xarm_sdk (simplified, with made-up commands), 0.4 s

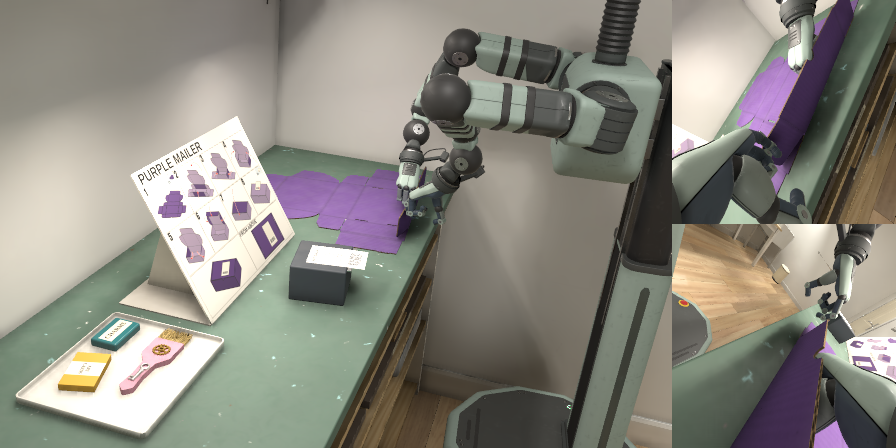R 443 -142 -1, 1 1 -100, -1 100 1, 0, tips 14 34 89, 17 42 90, 5 38 53, -8 36 47. L 383 51 49, -6 2 -100, -93 36 7, 30, tips 13 -10 91, 13 -68 92, 5 -37 63, -9 -34 56. Base. Camera 269 1548 699, 19 -89 -41, -97 -24 7
right.set_servo_cartesian([443.3, -142.0, -1.2, 179.6, 0.5, -179.3])
right.set_gripper_position(0)
right.move_thumb(14.4, 33.9, 88.9)
right.move_index(16.6, 41.6, 89.7)
right.move_middle(5.1, 37.7, 52.8)
right.move_ring(-8.5, 35.9, 47.0)
left.set_servo_cartesian([383.5, 50.9, 49.0, 176.2, -0.2, -111.3])
left.set_gripper_position(311)
left.move_thumb(12.7, -10.2, 90.9)
left.move_index(12.8, -68.1, 91.5)
left.move_middle(4.9, -36.5, 62.6)
left.move_ring(-8.7, -33.9, 55.7)
base.move(0.0, 0.0, 0.0)

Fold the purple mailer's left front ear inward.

right.set_servo_cartesian([443.2, -142.7, -9.2, 180.0, 0.4, -179.4])
right.move_thumb(18.4, 53.9, 75.4)
right.move_index(20.5, 23.7, 76.2)
right.move_middle(5.1, 37.9, 52.9)
right.move_ring(-8.5, 35.9, 46.9)
left.set_servo_cartesian([425.8, 34.5, 47.5, 178.2, -0.1, -102.9])
left.set_gripper_position(320)
left.move_thumb(13.1, -9.6, 90.9)
left.move_index(12.3, -68.5, 91.5)
left.move_middle(4.9, -36.5, 62.9)
left.move_ring(-8.7, -33.3, 55.1)
base.move(0.1, 0.2, 0.0)
